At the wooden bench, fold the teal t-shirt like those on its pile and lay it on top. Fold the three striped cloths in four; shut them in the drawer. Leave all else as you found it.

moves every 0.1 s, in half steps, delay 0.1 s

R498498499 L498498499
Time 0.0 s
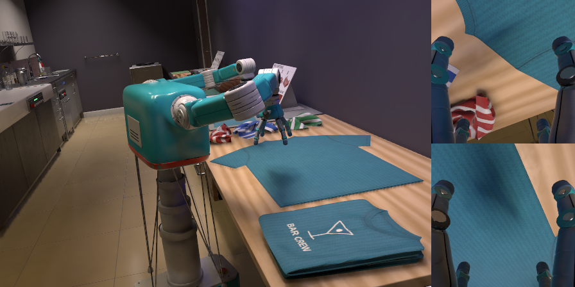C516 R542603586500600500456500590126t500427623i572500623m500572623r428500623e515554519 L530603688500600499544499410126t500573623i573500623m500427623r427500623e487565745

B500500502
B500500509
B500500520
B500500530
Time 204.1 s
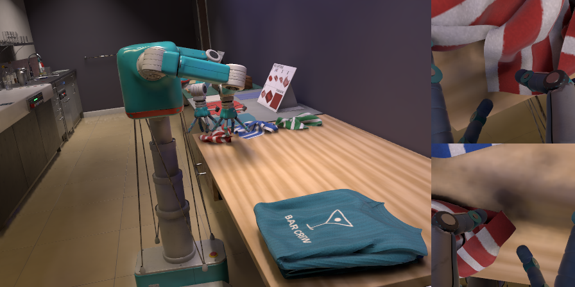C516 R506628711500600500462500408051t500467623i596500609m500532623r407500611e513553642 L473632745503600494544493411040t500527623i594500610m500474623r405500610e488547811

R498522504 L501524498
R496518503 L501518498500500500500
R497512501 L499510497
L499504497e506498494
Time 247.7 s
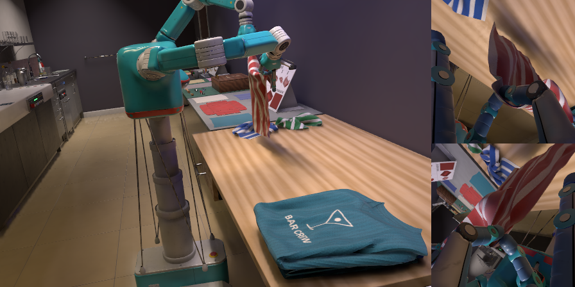C516 R548553651486564575403507476000t500492621i583500619m500503617r425500622e494522571 L537537710502599486598500518000t500503618i581500620m500495620r425500622e478466759

hold
hold
hold
Rt500521483i503500498m500475478r498500499
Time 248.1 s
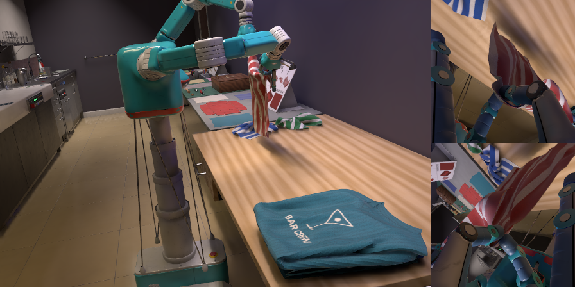C516 R548553651486564575403507476000t500492621i583500619m500503617r425500622e494522571 L537537710502599486598500518000t500503618i581500620m500495620r425500622e478466759

Rt500508493i504500497m500490492r491500496
Rt500489500i508500494m500513503r485500491
Rt500480503i513500490m500525506r485500491
Rt500478504m500529507r487500491
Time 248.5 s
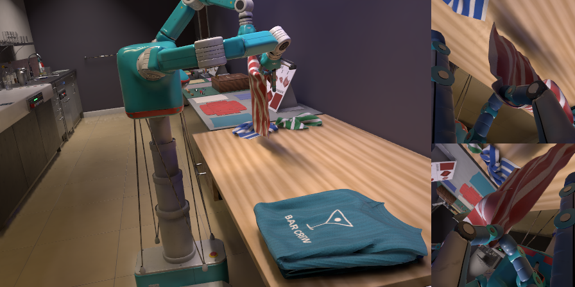C516 R548553651486564575403507476001t500490620i584500618m500504617r418500619e494522571 L537537710502599486598500518000t500503618i581500620m500495620r425500622e478466759

Rt500487502m500519504r491500493
Ri503500497m500508501
Ri502500498
Ri501500499r498500498
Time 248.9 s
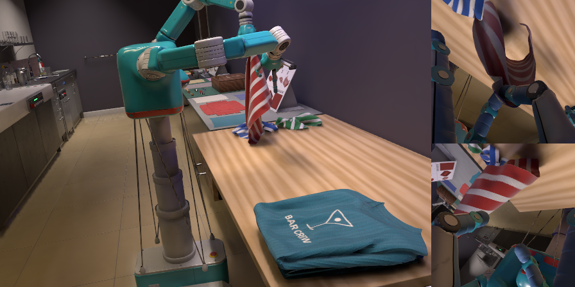C516 R548553651486564575403507476046t500470623i595500609m500530623r405500610e494522571 L537537710502599486598500518000t500503618i581500620m500495620r425500622e478466759

hold
Rr497500497
hold
hold
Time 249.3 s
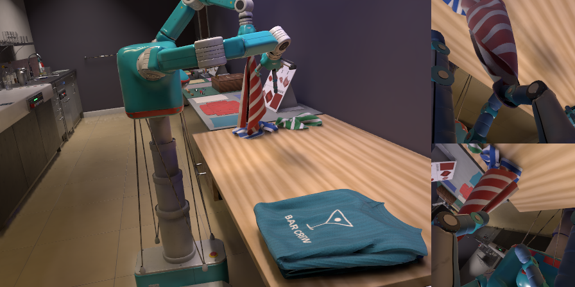C516 R548553651486564575403507476046t500470623i596500608m500530623r406500610e494522571 L537537710502599486598500518000t500503618i581500620m500495620r425500622e478466759

R500508491504502502500
R501520480507502504500
R502532470511502506500
R502542467513502505500
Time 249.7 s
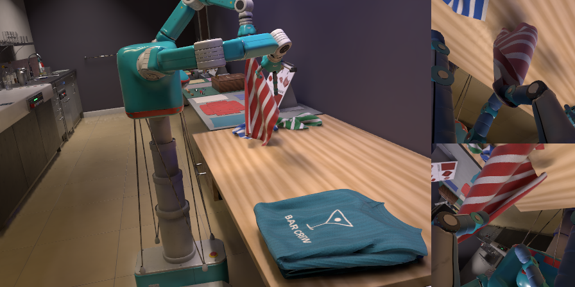C516 R548555649486562577403506477046t500470623i596500608m500530623r406500610e493524570 L537537710502599486598500518000t500503618i582500620m500495620r425500622e478466759

R500552470517504507500
R499558477519504508500
R498562487517502507500
R496564498515502506500
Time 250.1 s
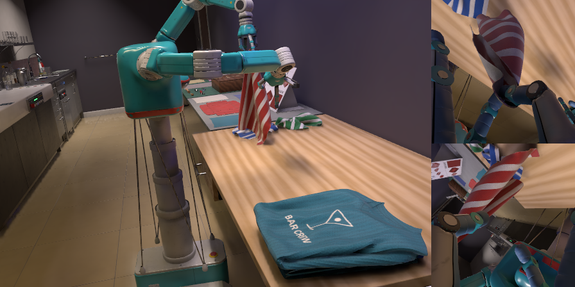C516 R549566643485551584402503480046t500470623i596500608m500530623r406500610e491532568 L537537710502599486598500518000t500503618i582500620m500495620r425500622e478466759

R494564506513502505500
R494564508513502505500
R493562514513500505500
R493558521512500504500
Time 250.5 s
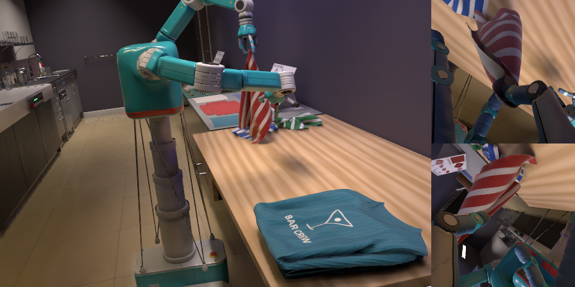C516 R548580644483541590402501481046t500470623i596500608m500530623r406500610e490543569 L537537710502599486598500518000t500503618i582500619m500495620r425500622e478466759

R493552526510502503500
R491544525510502503500
R491532520
R494520515504500500500
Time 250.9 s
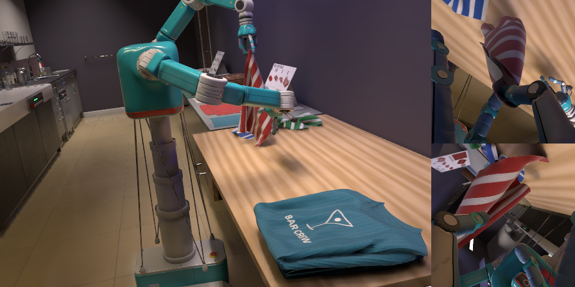C516 R547592649483533593402500482046t500470623i596500608m500530623r406500610e491553573 L537537710502599486598500518000t500503618i582500619m500495620r425500622e478466759

R498508508
hold
R497496501
hold
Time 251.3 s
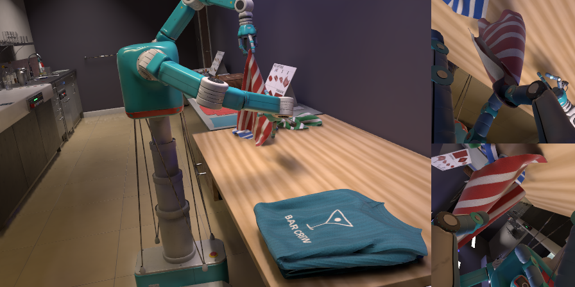C516 R547595651483531594402500482046t500470623i596500608m500530623r406500610e491556574 L537537710502599486598500518000t500503618i582500619m500495620r425500622e478466759

hold
hold
hold
hold
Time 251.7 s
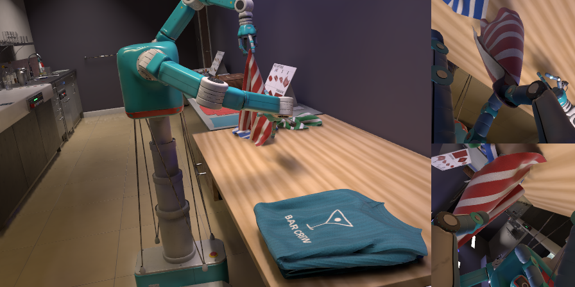C516 R547595651483531594402500482046t500470623i596500608m500530623r406500610e491556574 L537537710502599486598500518000t500503618i582500619m500495620r425500622e478466759

hold
hold
hold
hold
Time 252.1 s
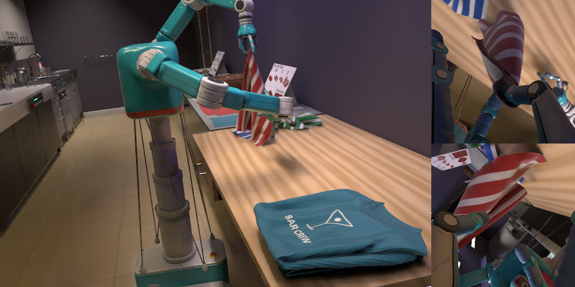C516 R547595651483531594402500482046t500470623i596500608m500530623r406500610e491555574 L537537710502599486598500518000t500503618i583500619m500495620r425500622e478466759

hold
hold
hold
hold
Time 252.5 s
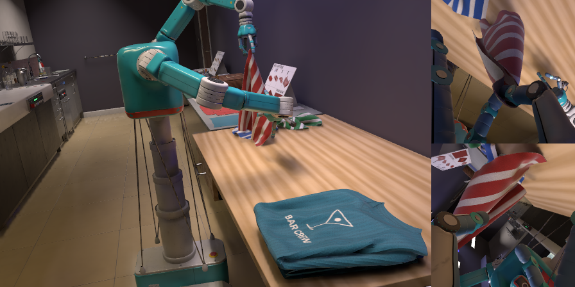C516 R547595651483531594402500482046t500470623i596500608m500530623r406500610e491555574 L537537710502599486598500518000t500503618i583500619m500495620r425500622e478466759

hold
hold
hold
hold
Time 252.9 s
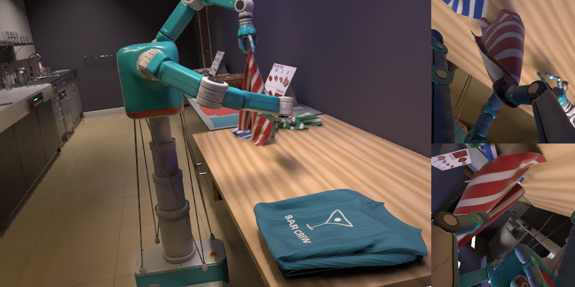C516 R547595651483531594402500482046t500470623i596500608m500530623r406500610e491555574 L537537710502599486598500518000t500503618i583500619m500495620r425500622e478466759

hold
hold
hold
hold
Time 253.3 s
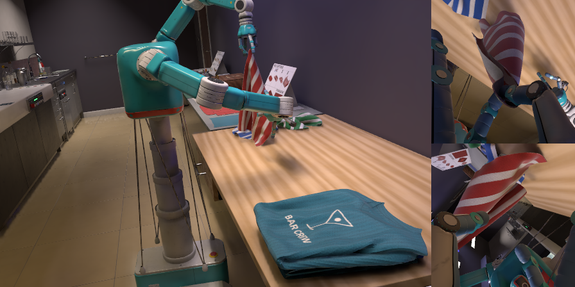C516 R547595651483531594402500482046t500470623i596500608m500530623r406500610e491555574 L537537710502599486598500518000t500503618i583500619m500495620r425500622e478466759

hold
hold
hold
hold
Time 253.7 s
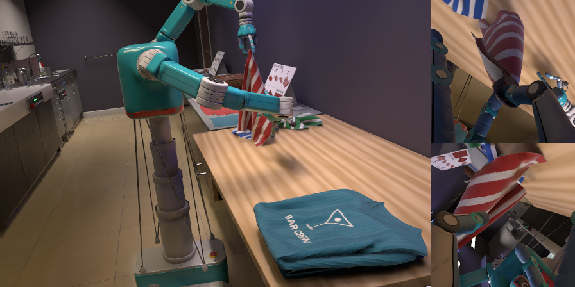C516 R547595651483531594402500482046t500470623i596500608m500530623r406500610e491555574 L537537710502599486598500518000t500503618i583500619m500495620r425500622e478466759

hold
hold
hold
hold
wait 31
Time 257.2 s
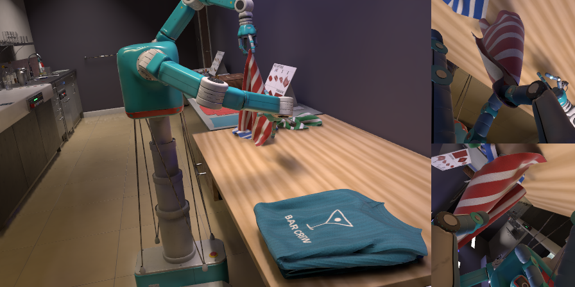C516 R547595651483531594402500482046t500470623i596500608m500530623r406500610e491555574 L537537710502599486598500518000t500503618i583500619m500495620r425500622e478466759

hold
hold
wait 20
R496498498e501492498 L498492499500494500500
R496498498500502500500 L499488497500486500500e500500500
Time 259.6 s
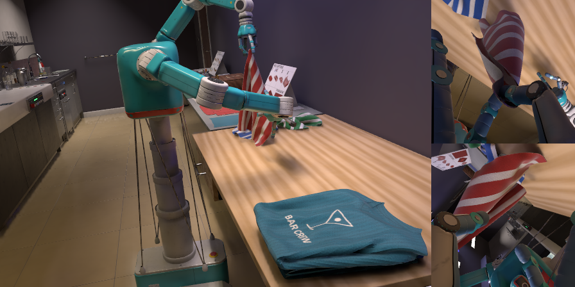C516 R547595651483531594402500482046t500470623i596500608m500530623r406500610e491555574 L537537710502599486598500519000t500503618i583500619m500495620r425500622e478466759

R495498497 L501484498500478500500e501500503
R492502494500502500500 L501480498500474500500e498498499
R492500494500502500500 L501478498502470501500e496498498
R491500495500502500500 L500480496502468501500e498500499
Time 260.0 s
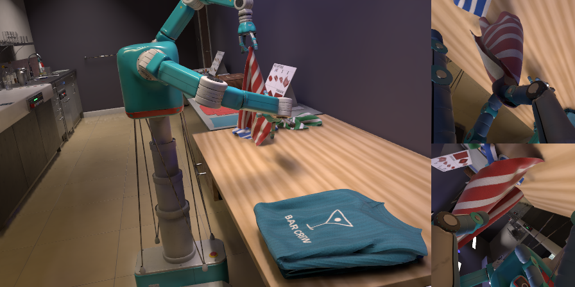C516 R546596650484531594401500483046t500470623i596500608m500530623r406500610e491555573 L538533709505599487594501535000t500503618i583500619m500495620r425500622e477466759

R493500496500502500500 L502484496500468500500
R495500497500504500500 L503486499500468500500
R492500498 L501488498500468500500e496496495
R492500498 L499490497497468501500e501500503
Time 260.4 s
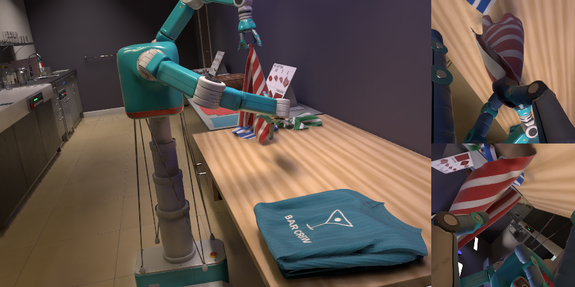C516 R545596649486531594401500486046t500470623i596500608m500530623r406500610e489555571 L539531709507599488582501557000t500503618i583500619m500495620r425500622e476465758

R494500499 L501492498497468501500e499498502
R494500499500502500500 L503494499498468499500e497498501
R492500498 L502492496498468499500
R491500500 L499492497498468499500e496498498
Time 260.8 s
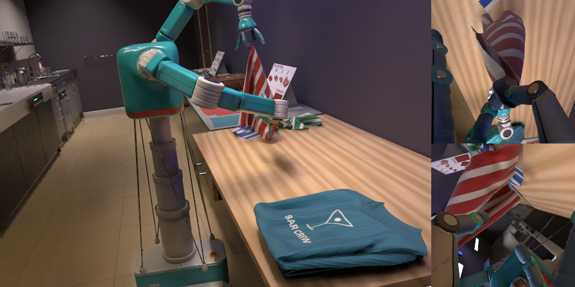C516 R544597649487531594401500487046t500470623i596500608m500530623r406500610e488554570 L539530708510599488566502575000t500503618i583500619m500495620r425500622e476465758

R493498501500502500500 L501492498498468499500
R494500499 L503494499498468499500e496498498
R494500499 L502494496498468499500
R494500499 L501494498498468499500e498498499
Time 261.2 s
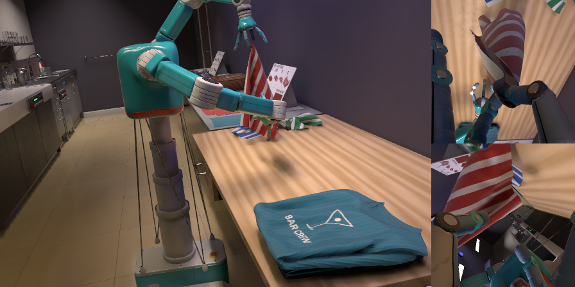C516 R542598649488531594401500487046t500470623i596500608m500530623r406500610e487555569 L540528708513599490546503589000t500503618i583500619m500495620r425500622e475464757

R494500499500502500500 L501494498498468499500
R494500499 L501496498496468498500e502502501
R494498499 L501496498498468499500
R494498499 L503496499498468499500
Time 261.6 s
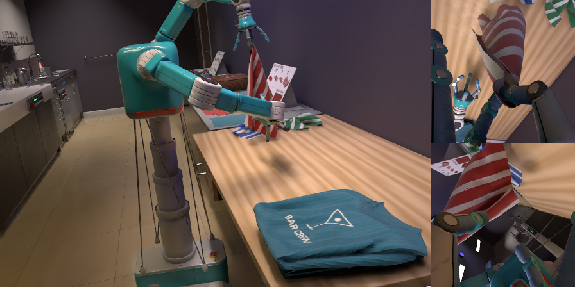C516 R541598649489531595401500488046t500470623i596500608m500530623r406500610e486555569 L541528708516598491526505596000t500503618i583500619m500495620r425500622e475464757

R494498499500502500500 L501494498498468499500e497498492
R494500499 L501494498498470499500
R494500499 L501496498498468499500e500500496
R494500499500502500500 L501496498498468499500
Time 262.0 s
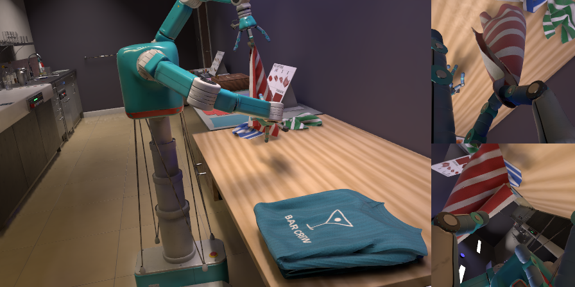C516 R540599648490531595401500489046t500470623i596500608m500530623r406500610e485555568 L542527707519598494499506600000t500503618i583500619m500495620r425500622e474464755

L501496498498470499500
R496498500 L501496498498474499500
L501498498498480499500
R497498501 L500498500498488499500
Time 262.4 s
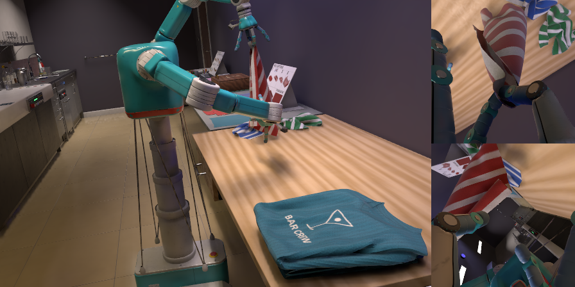C516 R540599648491531595400499490046t500470623i596500608m500530623r406500610e484555567 L542527707520598496478508597000t500503618i583500619m500495620r425500622e474464753

L500496500498494499500
hold
hold
hold
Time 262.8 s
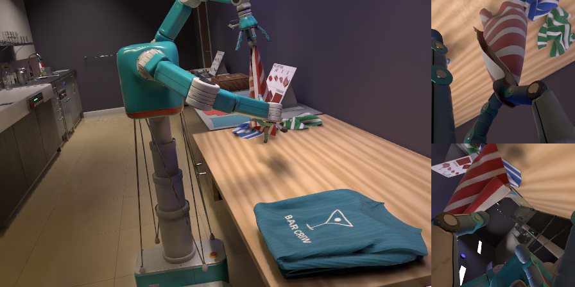C516 R540599648491531595400499490046t500470623i596500608m500530623r406500610e484555567 L543527707521598496474509596000t500503618i583500619m500495620r425500622e473464752

hold
hold
hold
hold
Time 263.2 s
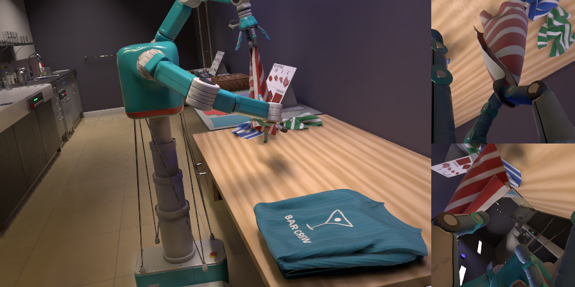C516 R540599648491531595400499490046t500470623i596500608m500530623r406500610e484555567 L543527707521598496475509596000t500503618i583500619m500495620r425500622e473464752

hold
hold
hold
hold
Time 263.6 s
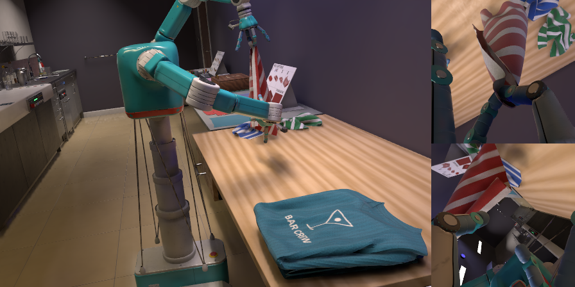C516 R540599648491531595400499490046t500470623i596500608m500530623r406500610e484555567 L543527707521598496475509596000t500503618i583500619m500495620r425500622e473464752

hold
hold
hold
hold
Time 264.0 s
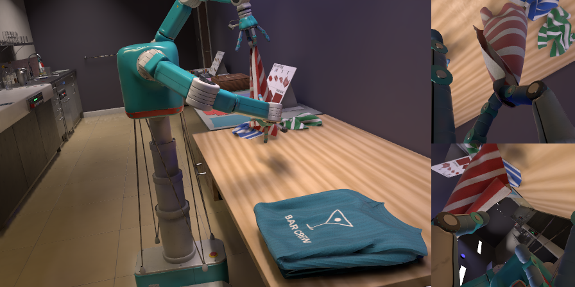C516 R540599648491531595400499490046t500470623i596500608m500530623r406500610e484555567 L543527707521598496475509596000t500503618i583500619m500495620r425500622e473464752

hold
hold
hold
hold
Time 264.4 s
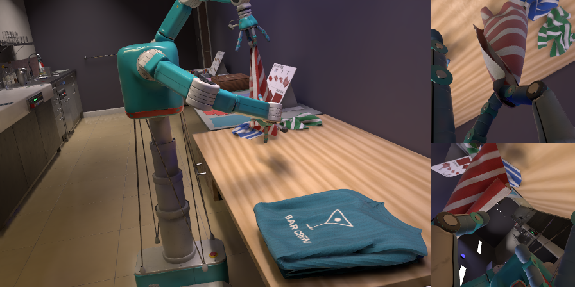C516 R540599648490531595400499490046t500470623i596500608m500530623r406500610e484555567 L543527707521598496475509596000t500503618i583500619m500495620r425500622e473464752

hold
hold
hold
hold
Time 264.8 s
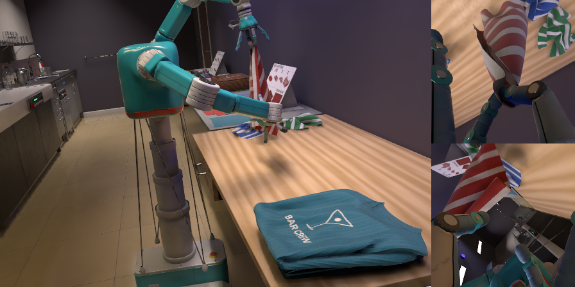C516 R540599648490531595400499490046t500470623i596500608m500530623r406500610e484555567 L543527707521598496475509596000t500503618i583500619m500495620r425500622e473464752

hold
hold
hold
hold
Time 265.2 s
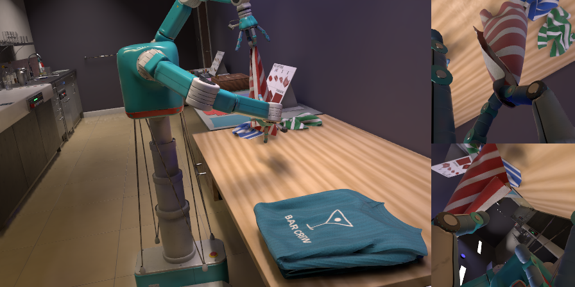C516 R540599648490531595400499490046t500470623i596500608m500530623r406500610e484555567 L543527707521598496475509596000t500503618i583500619m500495620r425500622e473464752

hold
hold
hold
hold
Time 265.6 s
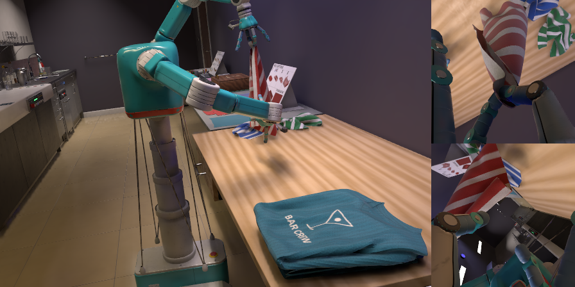C516 R540599648491531595400499490046t500470623i596500608m500530623r406500610e484555567 L543527707521598496475509596000t500503618i583500619m500495620r425500622e473464752

hold
hold
hold
hold
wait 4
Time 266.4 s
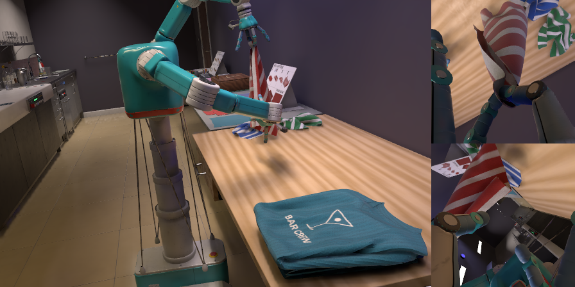C516 R540599648491531595400499490046t500470623i596500608m500530623r406500610e484555567 L543527707521598496475509596000t500503618i583500619m500495620r425500622e473464752

hold
hold
hold
R492498507498508499500
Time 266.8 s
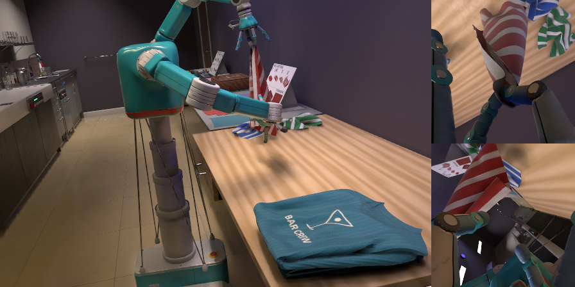C516 R540599648491531595400499490046t500470623i596500608m500530623r406500610e484555567 L543527707521598496475509596000t500503618i583500619m500495620r425500622e473464752

R483500516498516499500
R475500521500522500500
R470500527500528500500m500499500r498500498
R468502531498532499500t500504499i498500501m500494498r499500499
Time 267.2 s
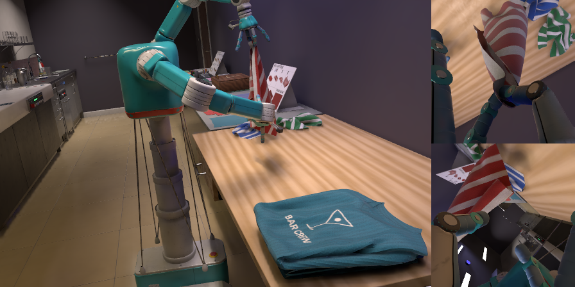C516 R537599651500531595400500500046t500470623i596500608m500530623r406500610e480554564 L543527707521598496475509596000t500503618i583500619m500495620r425500622e473464752

R470502532498534499500t500499500i499500500m500499500r498500498
R473504533500534500500t500503500i499500501m500495499r498500498
R476504533500534500500t500499501i502500499m500502501r497500497
R482504534498534499500
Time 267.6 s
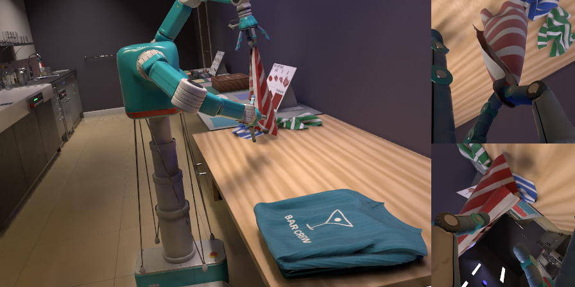C516 R531601658524532592403500525042t500471623i595500609m500527622r406500611e473554560 L543527707521598496475509596000t500503618i583500619m500495620r425500622e473464752

R487504534497534501500
R489504533499534502500
R492504532500534500500
R490506531498534499500
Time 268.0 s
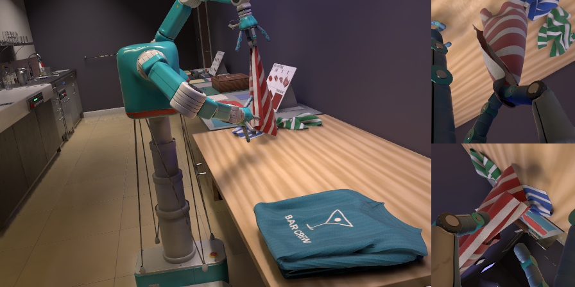C516 R529602665546533583413500549043t500471623i597500608m500528623r406500611e472558561 L543527707521598496475509596000t500503618i583500619m500495620r425500622e473464752

R490506531498534499500t500501500
R493506530500534500500
R493506530499534502500
R492506528497532501500
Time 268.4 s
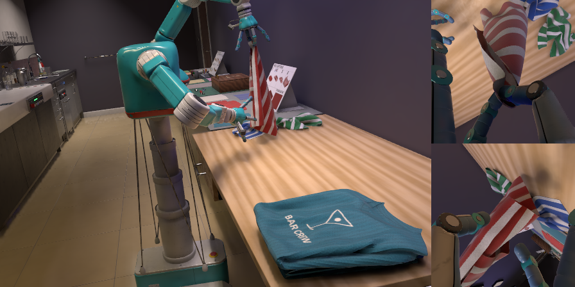C516 R528604672565533568428500569043t500472623i597500608m500528623r406500611e473569567 L543527707521598496475509596000t500503618i583500619m500495620r425500622e473464752

R492504523498528499500
R493504517500522500500
R496502512500516500500
hold
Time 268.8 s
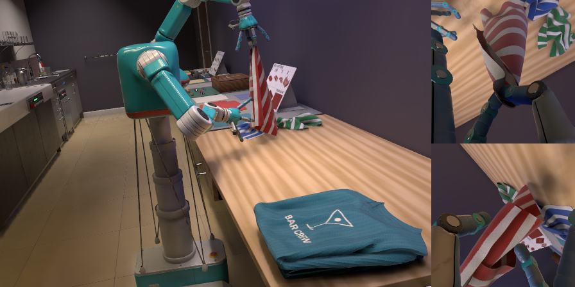C516 R526605677578534553443500582043t500472623i597500608m500528623r406500611e473581576 L543527707521598496475509596000t500503618i583500619m500495620r425500622e473464752

hold
hold
hold
hold
hold
